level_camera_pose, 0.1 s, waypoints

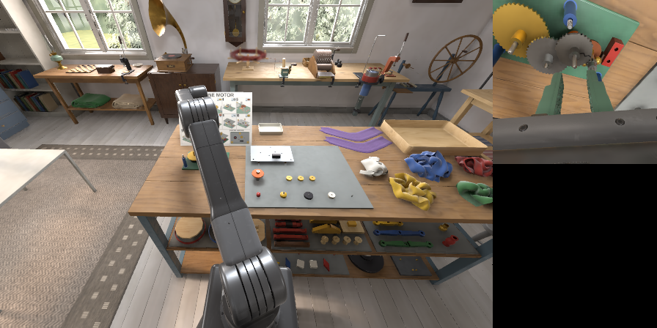R -189 555 798, 9 97 -22, 92 0 40, 28. Base. Head 3 41. Camera 679, 0 66 75, 100 0 0
R453639450509597478592500540028 B500500500 E500500

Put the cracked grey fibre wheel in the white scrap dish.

R453642450510597478592499539028 B500499500 E499500
